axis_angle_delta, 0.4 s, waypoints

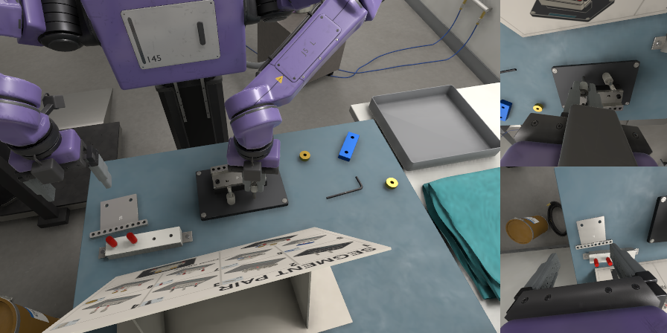R 440 -222 1041, 0 0 -100, -5 100 0, 94. L 467 112 974, 0 0 -100, -28 -96 0, 17. Base. Camera 817 40 1537, -57 10 -81, 21 98 -2

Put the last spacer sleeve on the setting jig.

right position: 0.0 0.0 0.0; gripper: 9.4
left position: 0.0 0.0 -1.2; rotation: -0.97 -0.14 -0.22 0.3; gripper: 0.0
